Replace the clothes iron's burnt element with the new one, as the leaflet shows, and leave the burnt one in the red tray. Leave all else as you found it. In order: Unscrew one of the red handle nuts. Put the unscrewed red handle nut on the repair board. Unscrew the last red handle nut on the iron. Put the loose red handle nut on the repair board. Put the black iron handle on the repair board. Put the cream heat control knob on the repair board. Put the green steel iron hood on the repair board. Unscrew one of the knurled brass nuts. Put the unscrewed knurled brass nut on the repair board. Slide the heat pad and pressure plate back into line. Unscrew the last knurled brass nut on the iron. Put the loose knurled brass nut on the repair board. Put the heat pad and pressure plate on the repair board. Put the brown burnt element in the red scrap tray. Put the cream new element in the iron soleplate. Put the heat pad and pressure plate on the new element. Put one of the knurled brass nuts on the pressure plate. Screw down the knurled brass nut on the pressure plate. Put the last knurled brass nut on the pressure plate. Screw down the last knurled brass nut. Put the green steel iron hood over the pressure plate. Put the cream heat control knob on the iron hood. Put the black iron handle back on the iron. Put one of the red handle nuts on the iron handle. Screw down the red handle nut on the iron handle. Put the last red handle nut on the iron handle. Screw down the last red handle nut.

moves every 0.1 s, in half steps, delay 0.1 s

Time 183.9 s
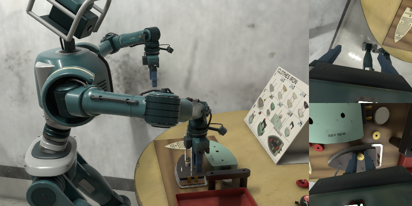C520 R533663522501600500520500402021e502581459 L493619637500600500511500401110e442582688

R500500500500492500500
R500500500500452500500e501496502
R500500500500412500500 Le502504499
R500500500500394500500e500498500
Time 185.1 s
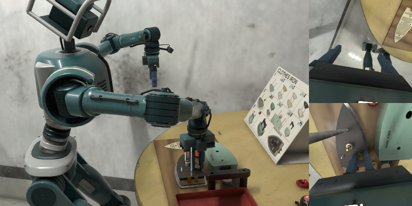C520 R532663522501600500596499530020e502581459 L493619637500600500511500401110e442582688

hold
R500500500500500500510
R500500500500500500508
hold
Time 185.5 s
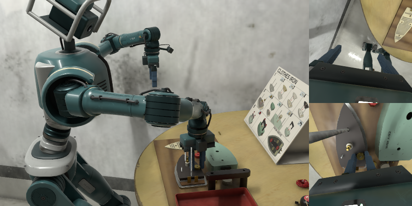C520 R532663522501600500595499530030e502581459 L493619637500600500511500401110e442582688

hold
R500500500500508500500
R500500500500548500500
R500500500500588500500e500498500
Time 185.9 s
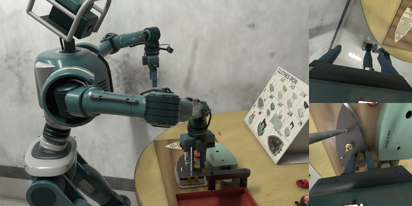C520 R532663522501600500597499523028e502581459 L493619637500600500511500401110e442582688

R500500500500606500500
R501500502500610500500e500498500
R500500500500610500500
R500500500500610500500e500498500
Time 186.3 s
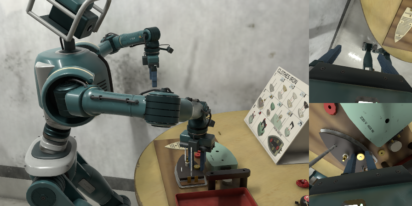C520 R532663522501600500585499447028e502581459 L493619637500600500511500401110e442582688

R500500500500610500500
R500500500500602500472e501498502
R500500500501564502500 Le504506498
R500500500501524502500
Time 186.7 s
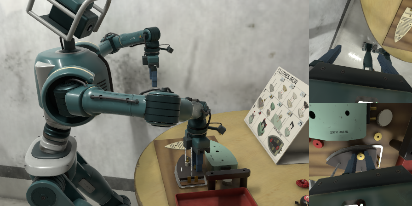C520 R532663522501600500524499403022e502581459 L493619637500600500511500401110e442582688

hold
R501500502500492500500
R501500502500452500500e501494502
R501500502500410500500
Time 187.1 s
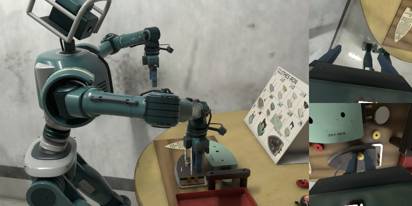C520 R532663522501600500526500403020e502582459 L493619637500600500511500401110e442583688

R501500502500392500500e501496502
R501500502500390500500
R501500502502390499500
R501500502502390499500e498498496
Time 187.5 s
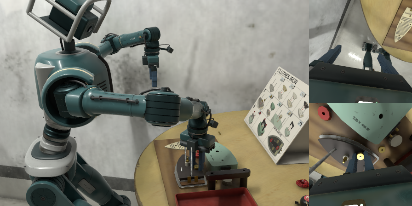C520 R532663522501600499587499451020e502581459 L493619637500600500511500401110e442583688

R501500502502390499500
R501500502500396500510
R501500502500434500508
R500500500
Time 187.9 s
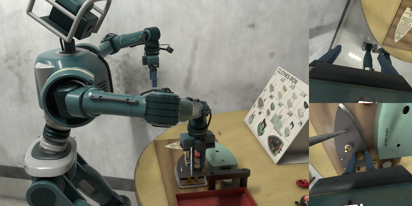C520 R533663522501600499597500526028e502581459 L493619637500600500511500401110e442583688

hold
R499500498500508500500
R500500500500546500500e499496498
R500500500500588500500
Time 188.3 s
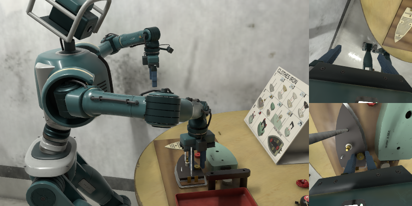C520 R532663522501600499597499523028e502582459 L493619637500600500511500401110e442583688

R500500500500608500500e499498498
R500500500500610500500
R500500500500610500500e500498500
R500500500500610500500
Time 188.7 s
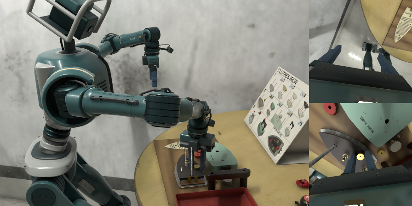C520 R533663522501600500585499447028e502581459 L493619637500600500511500401110e442583688

R500500500500610500500e500498500
R500500500500604500472
R500500500500564500500
R500500500500522500500
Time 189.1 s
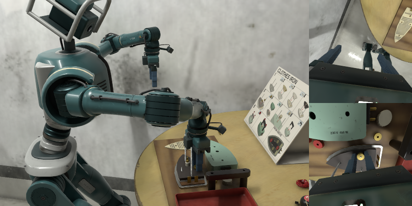C520 R533663522501600499524499403022e502581459 L493619637500600500511500401110e442583688

hold
R500500500500492500500
R500500500500454500500e500496500
R500500500500412500500
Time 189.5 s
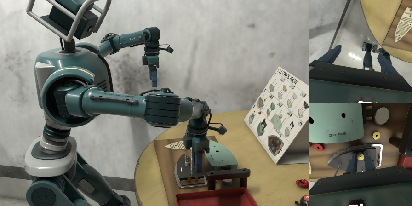C520 R533663522501600500527499404020e502581459 L493619637500600500511500401110e442583688

R500500500500392500500e500498500
R500500500500390500500
R500500500500390500500
R500500500500390500500e499500498
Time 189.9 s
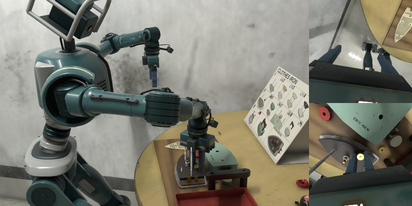C520 R533663522501600500588499452020e502581459 L493619637500600500511500401110e442582688

R500500500500390500500
R502500499500396500510e499498498
R502500499500436500508
R502500499500478500500
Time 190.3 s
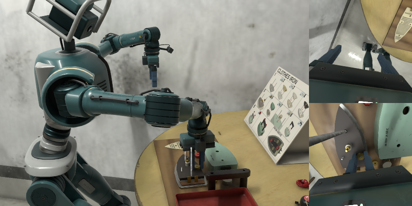C520 R533662522501600500597499526026e502581459 L493619637500600500511500401110e442583688

hold
R500500500500508500500
R500500500500548500500
R500500500500588500500e500498500
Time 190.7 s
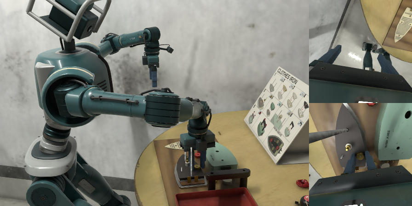C520 R533662522501600500597499523028e502581459 L493619637500600500511500401110e442583688

R500500500500606500500
R498500501500610500500e500498500
R500500500500612500500
R500500500500610500500e500498500
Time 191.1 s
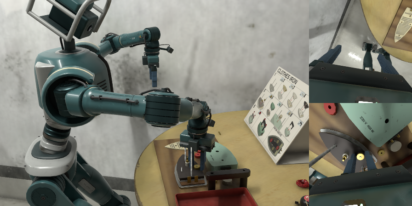C520 R532663522501600500585499447028e502581459 L493619637500600500511500401110e442582688

R500500500500610500500
R500500500500602500472e500498500
R500500500501564502500
R500500500501524502500
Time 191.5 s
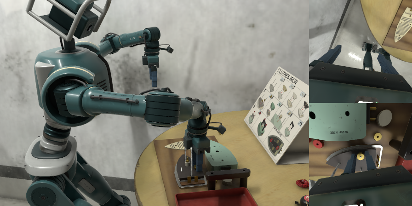C520 R533663522501600500524499403023e502581459 L493619637500600500511500401110e442582688

R500500500500504500500
R500500500500492500500
R500500500500452500500
R500500500500412500500e500498500
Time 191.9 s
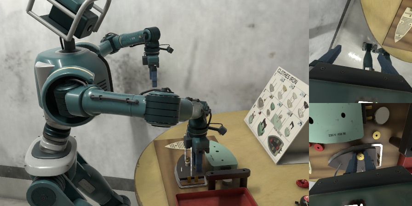C520 R533663522501600500526499404020e502581459 L493619637500600500511500401110e442582688

R500500500500394500500
R500500500500390500500e499498498
R500500500500390500500
R500500500500390500500e499500498
